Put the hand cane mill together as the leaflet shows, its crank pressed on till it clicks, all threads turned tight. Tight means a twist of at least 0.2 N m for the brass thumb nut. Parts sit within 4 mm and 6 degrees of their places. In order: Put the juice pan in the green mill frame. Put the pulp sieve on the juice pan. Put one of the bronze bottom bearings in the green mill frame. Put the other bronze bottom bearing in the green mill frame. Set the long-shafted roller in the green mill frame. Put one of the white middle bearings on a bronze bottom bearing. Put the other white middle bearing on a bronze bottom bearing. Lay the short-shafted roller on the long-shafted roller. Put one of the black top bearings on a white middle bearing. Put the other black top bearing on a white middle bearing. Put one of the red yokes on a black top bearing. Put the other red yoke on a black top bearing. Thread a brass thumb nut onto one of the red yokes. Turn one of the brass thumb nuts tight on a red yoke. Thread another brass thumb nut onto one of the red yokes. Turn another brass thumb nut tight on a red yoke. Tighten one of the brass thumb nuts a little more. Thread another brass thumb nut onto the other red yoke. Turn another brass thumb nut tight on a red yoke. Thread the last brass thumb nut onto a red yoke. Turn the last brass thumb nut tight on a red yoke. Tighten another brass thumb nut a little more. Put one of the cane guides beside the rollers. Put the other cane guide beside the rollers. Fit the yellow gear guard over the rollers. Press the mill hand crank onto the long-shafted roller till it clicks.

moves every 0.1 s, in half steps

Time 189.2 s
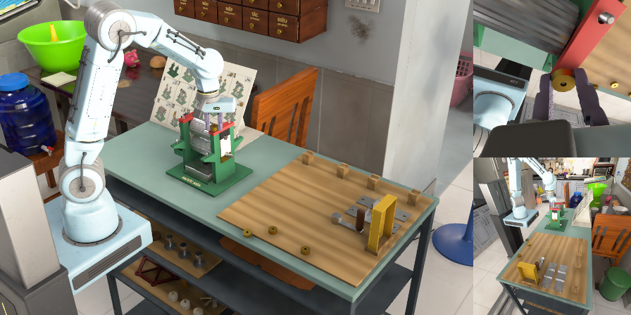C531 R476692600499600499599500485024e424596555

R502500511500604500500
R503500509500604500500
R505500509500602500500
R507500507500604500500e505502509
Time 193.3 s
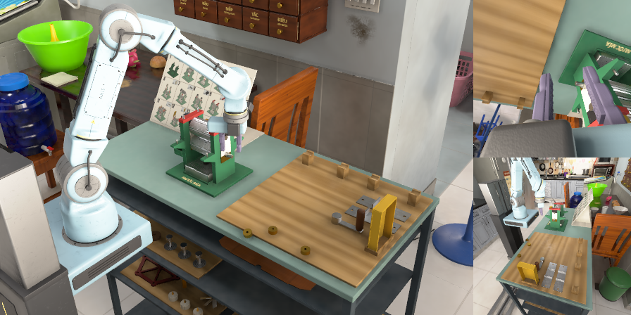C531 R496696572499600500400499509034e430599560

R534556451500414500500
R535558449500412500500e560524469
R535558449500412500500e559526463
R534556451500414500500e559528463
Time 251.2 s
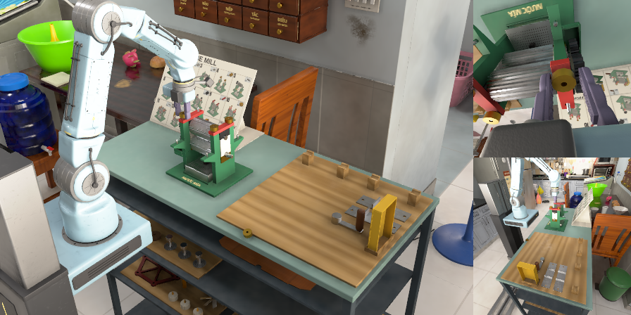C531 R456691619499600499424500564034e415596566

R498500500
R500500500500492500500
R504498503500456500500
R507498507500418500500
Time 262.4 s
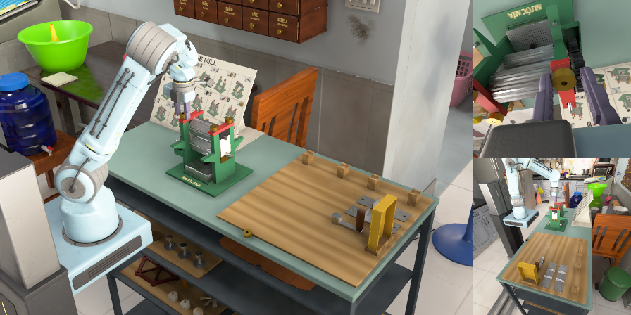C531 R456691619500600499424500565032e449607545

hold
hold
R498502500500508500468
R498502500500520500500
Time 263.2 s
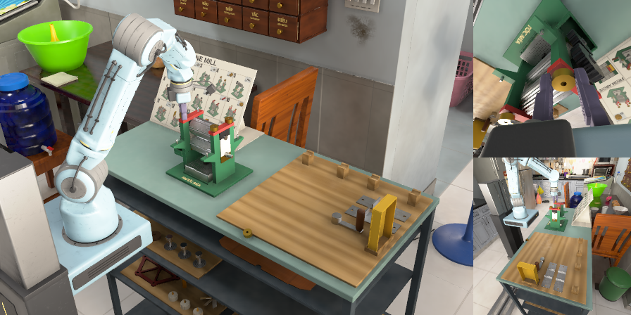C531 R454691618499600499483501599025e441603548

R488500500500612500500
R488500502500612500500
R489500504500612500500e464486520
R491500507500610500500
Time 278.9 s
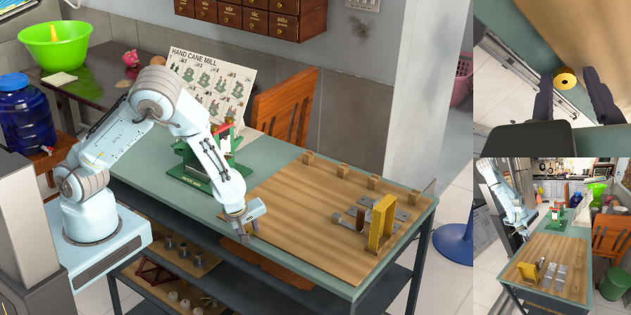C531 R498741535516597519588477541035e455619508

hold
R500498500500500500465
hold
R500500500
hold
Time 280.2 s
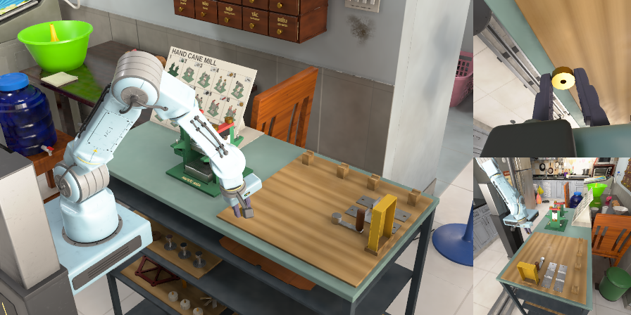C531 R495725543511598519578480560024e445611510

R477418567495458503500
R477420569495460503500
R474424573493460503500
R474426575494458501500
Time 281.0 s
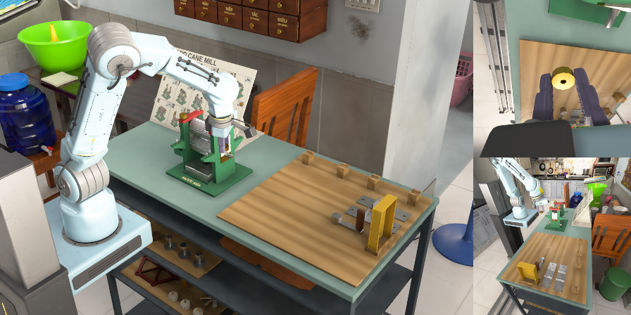C531 R485694573498599513530488595024e432600524

R469446588494456499500
R471452592494456497500
R471458591494458497500
R468464596494460499500
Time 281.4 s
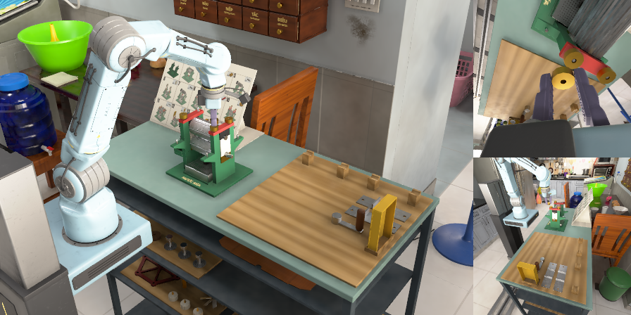C531 R478682595496600507493493600024e434599532

R467474600494460497500
R467486602496458497500
R467500600497458495500
R468514598497458495500
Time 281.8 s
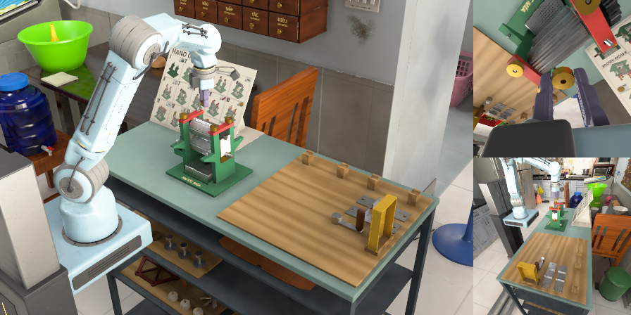C531 R472678614496600502467497594024e442603544

R472524587497462495500
R479530565499470496500e540530551
R488522539498480498500
R495510515
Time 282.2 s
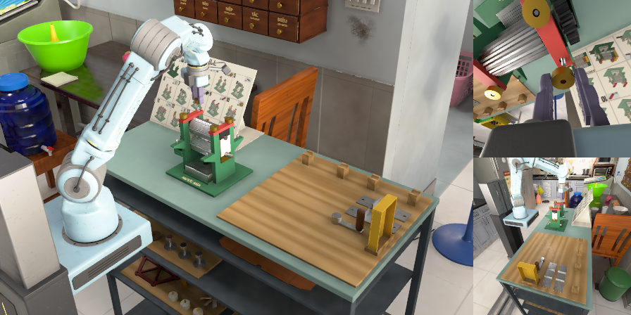C531 R467684631499600499442501582024e450609556

hold
R500500498502500500500
hold
hold
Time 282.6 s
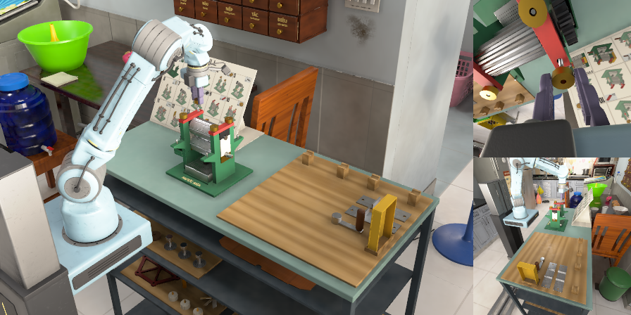C531 R467684631499600499442500581024e451609556

R500504500500494500500
R500508500500486500500
R500510500500482500500
R500510500500484500500
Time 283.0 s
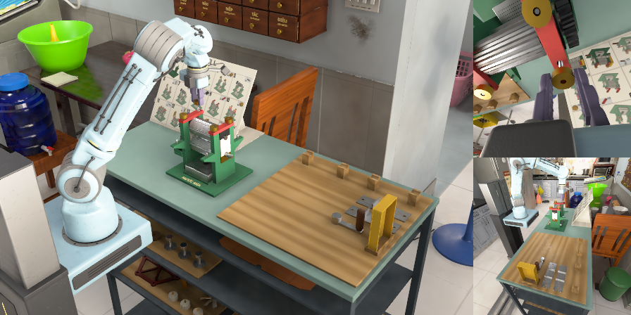C531 R467686632499600499435500576024e452610556

R500512500500488500500
R500514500
R500518500
R500518500500506500500
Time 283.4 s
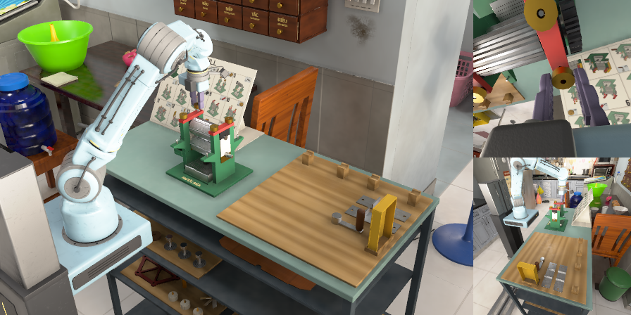C531 R467689631499600499431500572024e453611556

R496512499500542500500
R490504496500582500500
R488504496500602500500
R488504498500604500500
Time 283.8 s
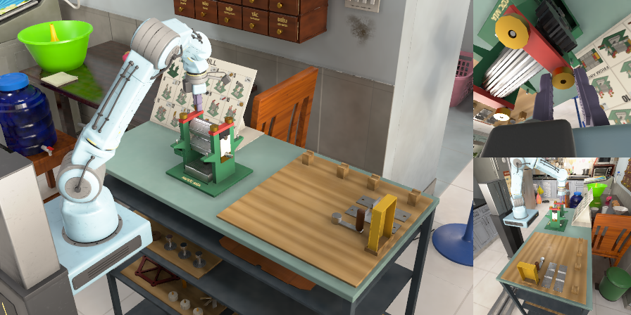C531 R465690631500600499475500597024e449608558

R488504500500604500500e471484514
R488504502500608500500
R489504504500610502500
R489504506500610502500
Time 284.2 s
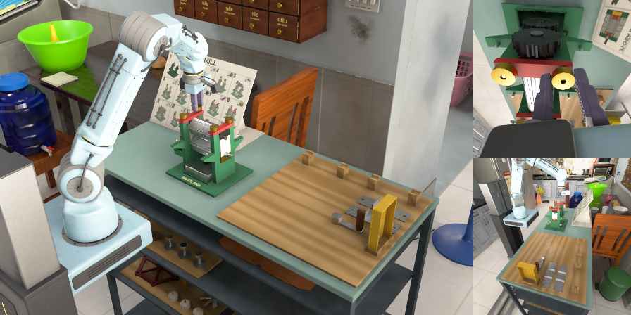C531 R463690631500600500552500585024e442604561

R491504507498608500500
R492504509498610502500
R494504509500608502500
R498504510500610502500e485498520
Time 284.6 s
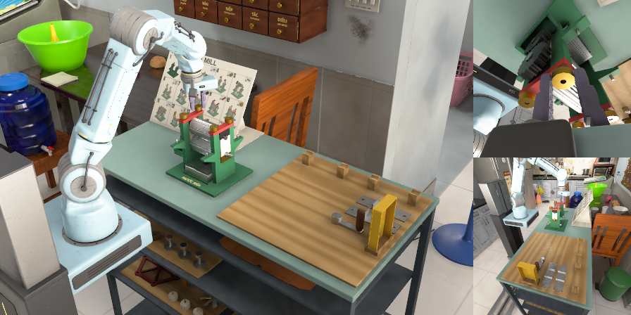C531 R462690633500600500598500522024e435602566

R500504510500610502500e489500518
R503504509500610502500e487500520
R505504509500612502500e487502520
R505504507500610502500e489502518
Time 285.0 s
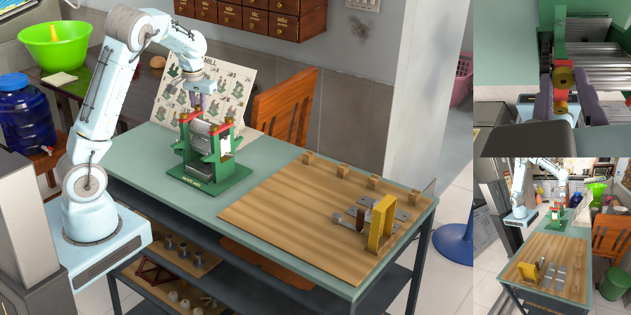C531 R462690636500600499588500453024e432602570

R507504505500610502500
R508504503500610502500
R508504501500608502500
R508504499500610502500
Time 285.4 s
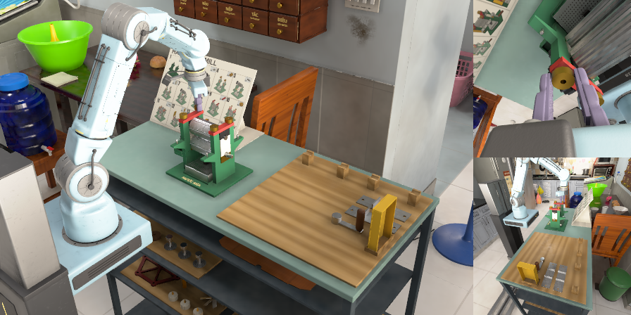C531 R464690637500600499526499403024e429602573

R509504497500612502500
R509504495500614500500
R507504493500614500500
R506504491502612500500e491498505
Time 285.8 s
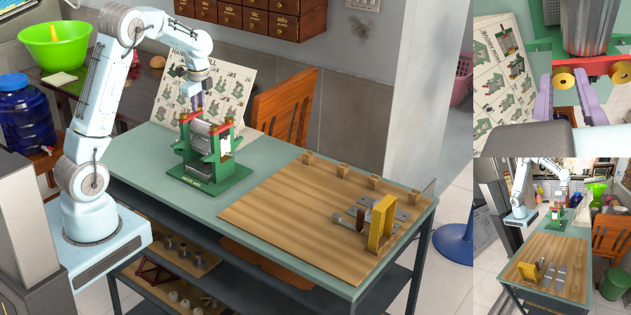C531 R467690636500600499446499416024e426602576

R504504490502608500500
R502504488500608500500
R500504488500608500500
R498504488500610500500
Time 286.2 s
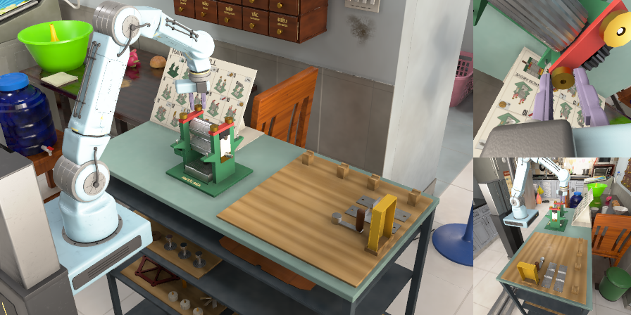C531 R468690634500600499400500492024e423601577

R496504489500610500500
R494504489500610500500
R493504491500598500500
R495504495500558500500
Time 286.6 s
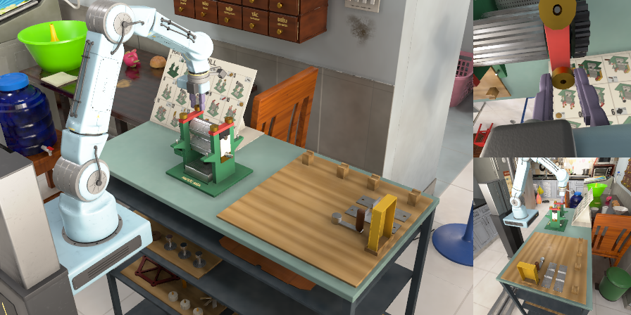C531 R467690632500600499424500565024e419601579

hold
hold
R500504500500500500510
R500504500500500500507
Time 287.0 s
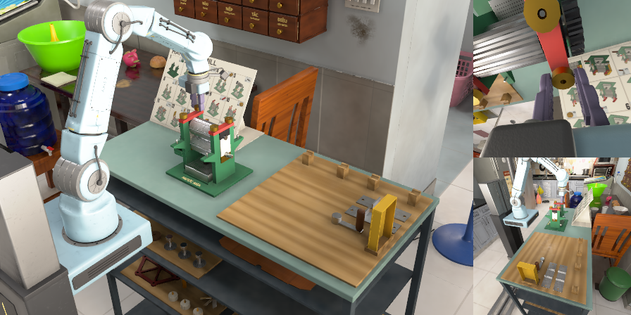C531 R467690631500600499429501571026e418601579

hold
hold
hold
R502500502500472500500
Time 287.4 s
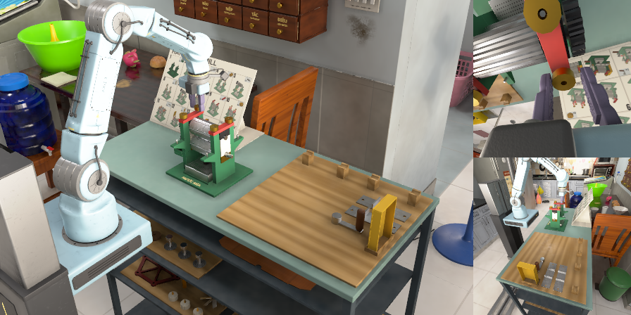C531 R467691631500600499428501569032e418601579

R507502505500428500500
R509504510500400500500e528506492
R508502513500394500500
R504500515500394500500
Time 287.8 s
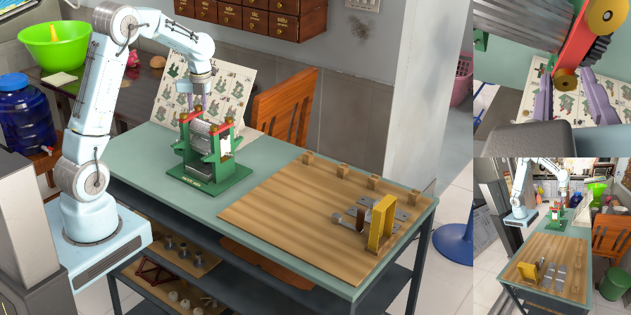C531 R468691634500600499400500504032e423601578

R497500516500390500500
R496500513500386500500
R494500511500386500500
R490500511500388500500
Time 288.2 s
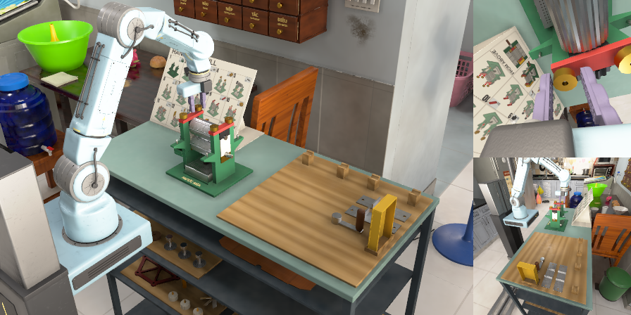C531 R467691636500600499432500427032e426602577

R488500510498386500500
R487500506498388500500e518502489
R486500502500386500500e519502485
R486500498500390500500e515500484
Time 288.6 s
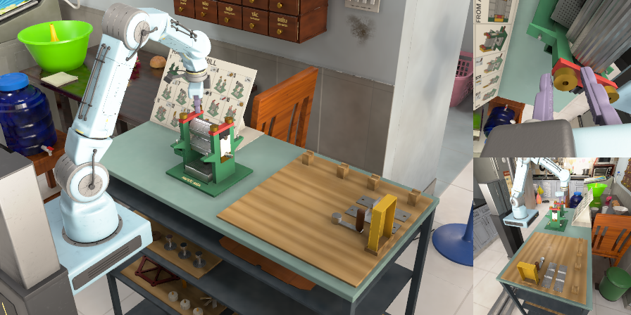C531 R464691637500600499511499401032e430603574

R484500497500390500500
R487500496500392500500
R489500490500392500500
R492500489500394500500
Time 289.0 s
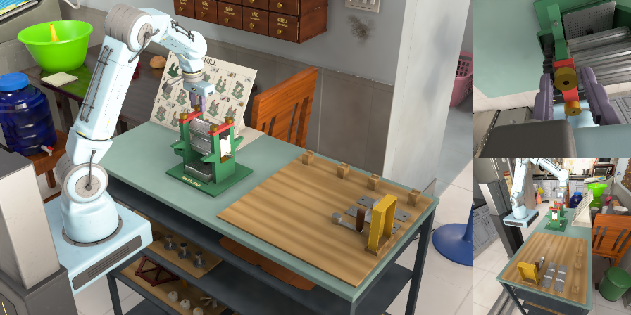C531 R462691636500600499580500439032e432602571

R492500489500394500500
R494500487500392500500
R498500486500392500500e522504475
R503500484500392500500
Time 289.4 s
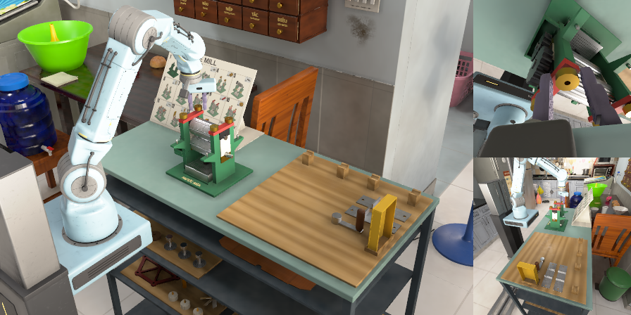C531 R461691633500600499599501516032e435603566

R506500487500394500500
R506500489500392500500
R510500489500390500500
R511500492500392500500
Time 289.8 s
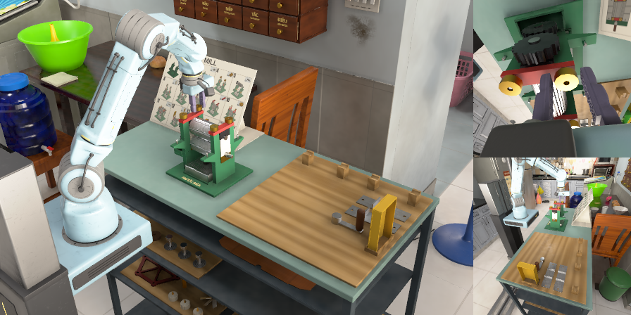C531 R462691631500600499563501577032e440604562

R513502494500394500500e538516480
R515500496500392500500e540520480
R514500498500396500500e537520484
R512500504500396500500
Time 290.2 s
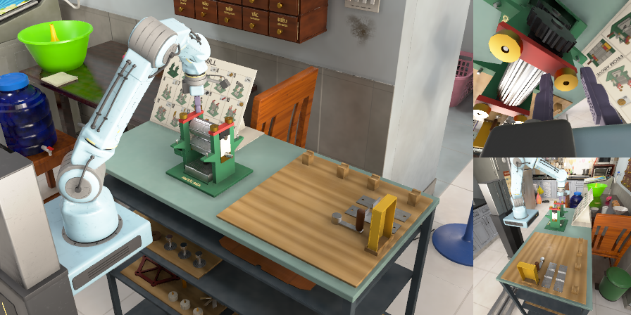C531 R465691630500600499479501598032e448608558

R511502508500394500500e551534486
R509502508500406502500e570550481
R507500505500444502500e553540484
R502500502500482500500
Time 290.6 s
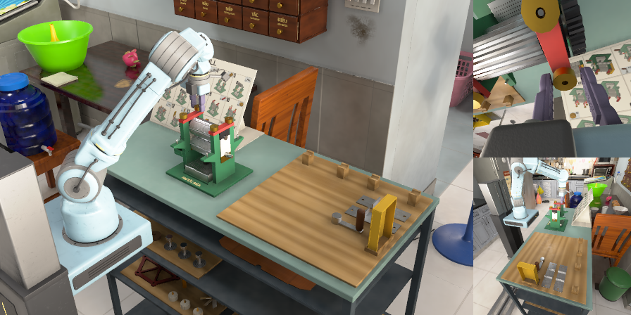C531 R467691632499600499431500572032e460616554

hold
hold
hold
R500500500500506500468
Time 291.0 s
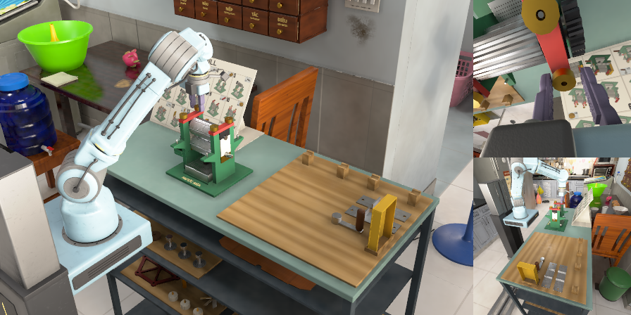C531 R467691632500600499431501573032e460616554

R498502502500518500500
R494502499500550500500
R490502496500582500500
R490502498500596500500e455468513
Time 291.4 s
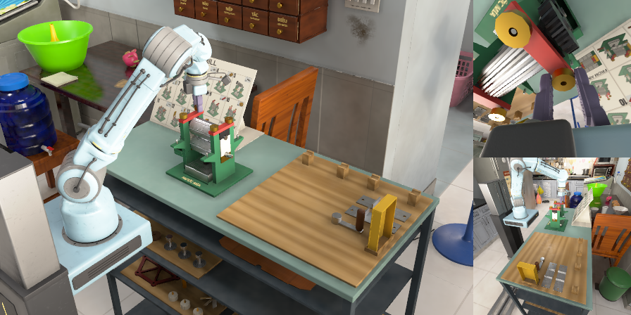C531 R466691631500600499469501595025e456613555

R488502500500602500500e451466516
R489502502500604500500
R489502502500604500500
R489502504500604500500
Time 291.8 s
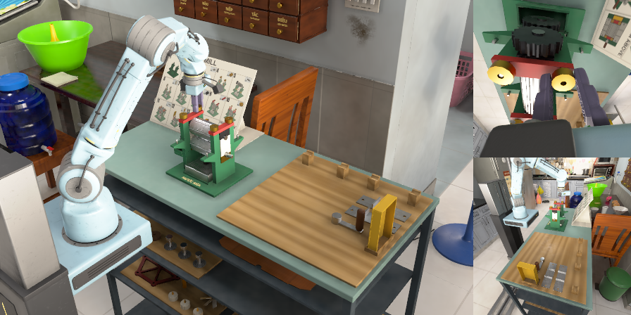C531 R463691631500600499545501589025e447607559

R491502507500606500500
R492502509500608500500
R494502509500606500500e477492518
R496502510500606500500e481494519
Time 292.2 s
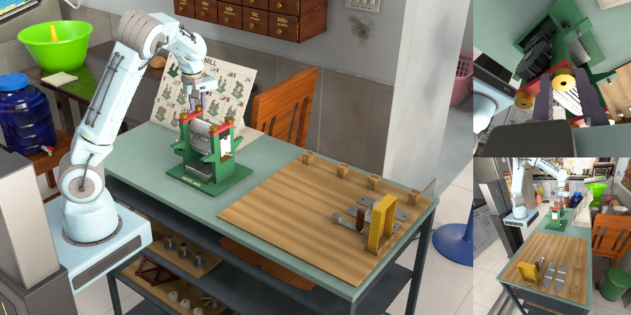C531 R462691633500600499593501538025e440604563

R498502510500606500500e480494521
R500502510500608500500e480496521
R502502511500608500500
R505502509500610500500
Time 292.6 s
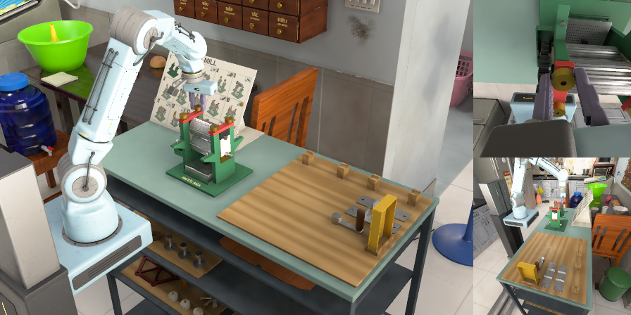C531 R462691635500600499586500450025e436603568

R507502507500608500500
R507502505500606500500
R510502504500606502500
R510502502500608502500
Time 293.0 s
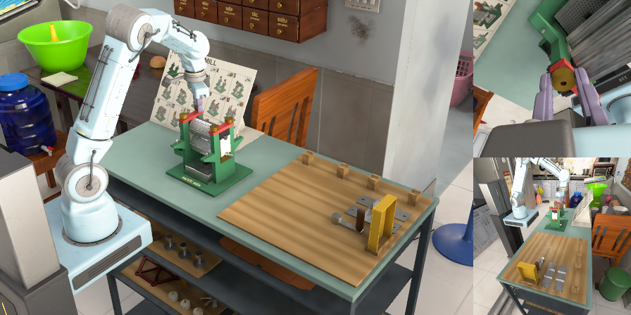C531 R464691637500600499523499403025e432603572

R510502500500610500500e492500511
R511502498500610500500
R509502495500612500500
R507502493500612500500
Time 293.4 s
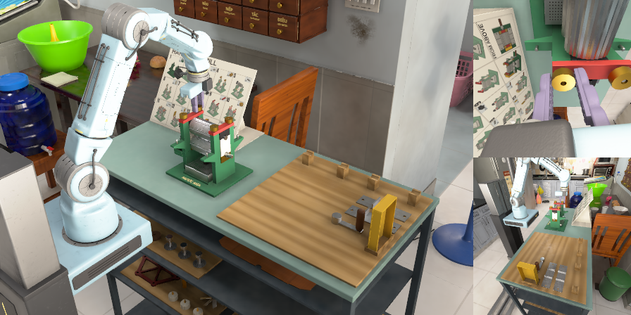C531 R467691636500600499443499418025e429603575

R508502491500612500500
R504502490500610500500
R502502488500610500500
R500502488500610500500
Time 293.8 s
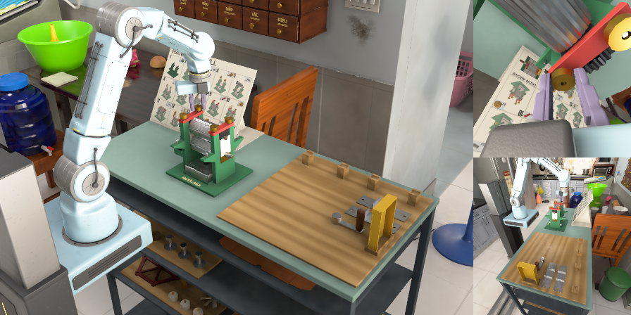C531 R468691634500600499401500487025e425602577

R498502489500608500500e486496502
R496502489500604500500
R493502491500606500500
R493502493500590500500
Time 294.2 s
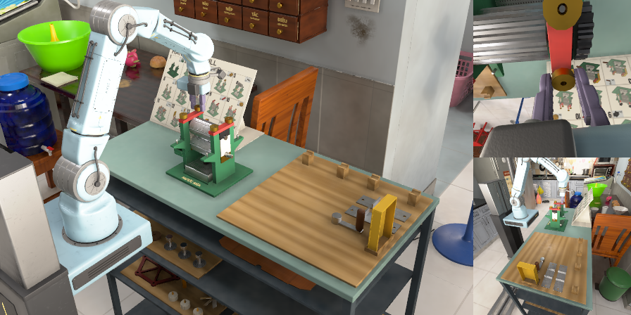C531 R467691632499600499421500562025e422601578

R494502497500548500500
R498500500500514500500
hold
hold
R498500500500500500510
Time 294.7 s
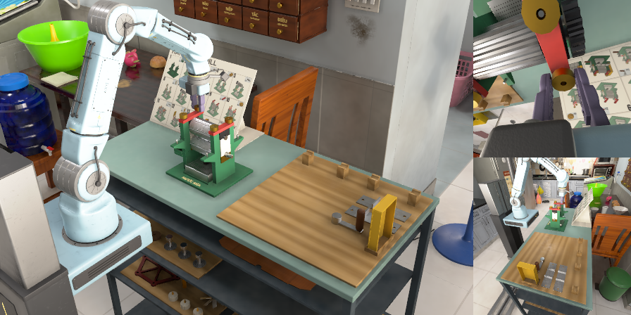C531 R467691632499600499430500571025e420601578

R498500500500500500507
hold
hold
R500500502500482500500
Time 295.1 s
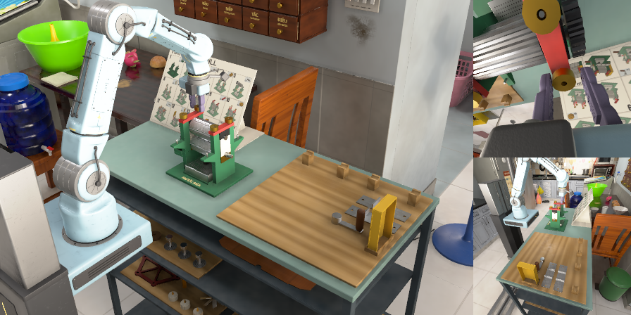C531 R467691631500600499430501572032e420601578

R505500505500442500500
R509500510500410500500
R508502511500396500500
R506500513500394500500e528506492
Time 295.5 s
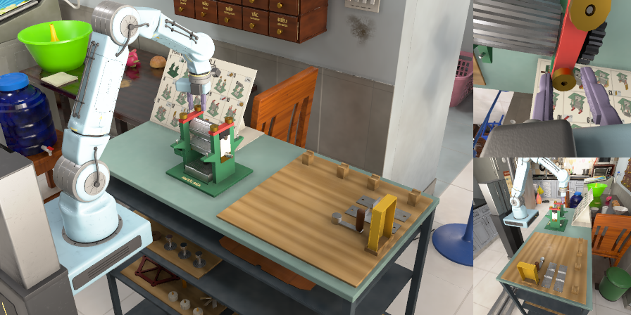C531 R468691633500600499402500521032e423601577

R502500514500392500500
R498500514500390500500
R492500513500388500500
R492500511500388500500
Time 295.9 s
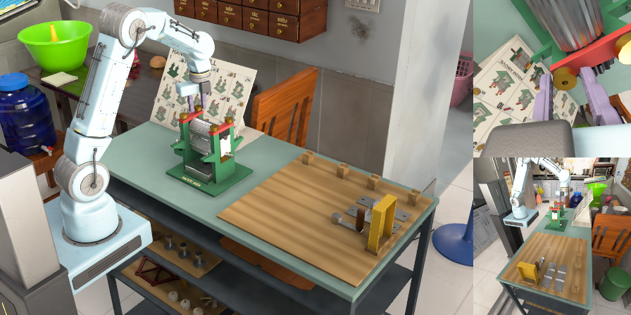C531 R467691636500600499419499441032e428602576

R490500509500388500500
R487500508500386500500
R485500504500388500500e518502487
R486500502498388500500e519502485
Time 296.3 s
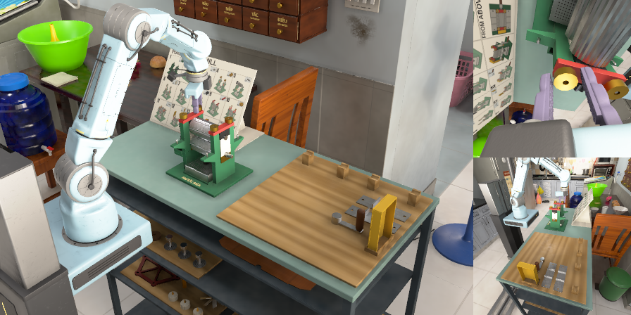C531 R465691638500600499491499400032e431603574

R486500498500390500500e515502484
R487500496500392500500e513500484
R489500492500392500500e513500482
R489502490500394500500e513500480
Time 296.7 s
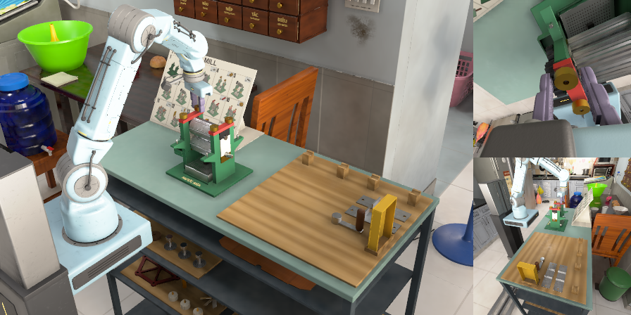C531 R462691637500600499567500426032e434603570

R492502489500392500500e516502478
R494500487500392500500
R498500486500392500500
R500498486500392500500
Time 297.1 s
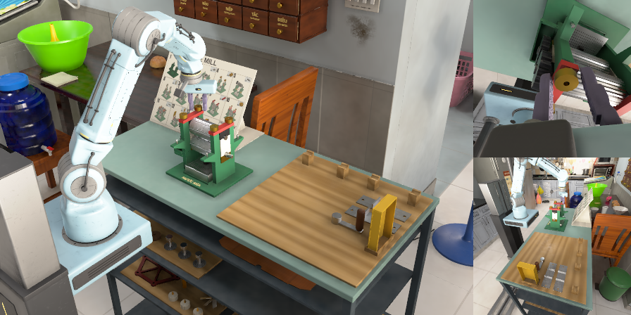C531 R461691634500600499600500498032e438604565

R502500486500392500500
R506500487500392500500e529510474
R510500487500392500500e533512473
R512500490500394500500e532514477
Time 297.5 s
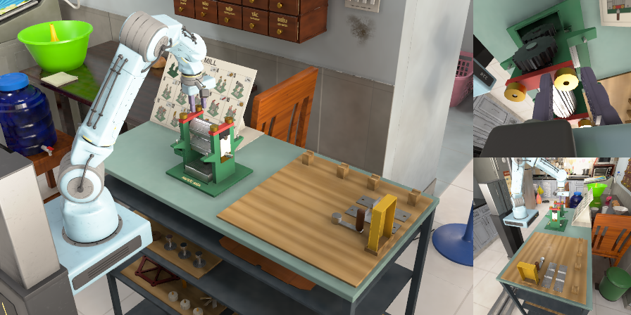C531 R462691631500600499569501572032e443606560

R511500494500396500500
R513500496502396500500
R514500498500396500500
R514502502500396500500e564542480
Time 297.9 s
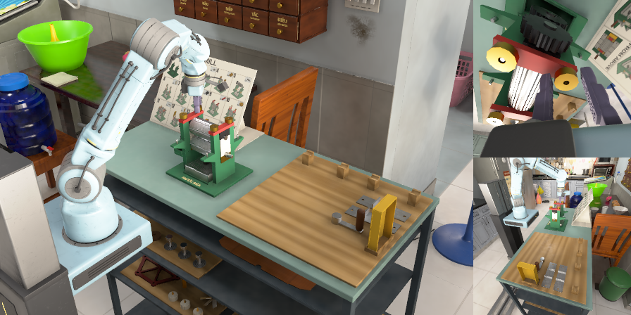C531 R465691630500600499498501600032e450609557

R511502506500396502500e598572471
R513502506500394502500e607594475
R509500506500424500500e573572488
R503500505500468500500e529532497
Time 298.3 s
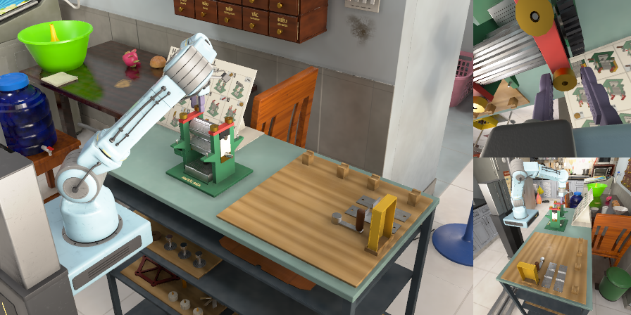C531 R467692631499600499433500574032e469625552

R498500502500492500500
R498500500
R500500500500502500468
R498500500500506500500
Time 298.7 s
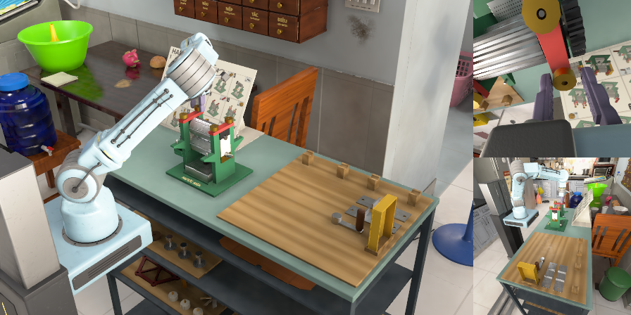C531 R467691632499600499431500572030e470626552

R496502501500510500500
R494502499500538500500e475472506
R490502496500574500500e448446510
R488502498498596500500e428434517
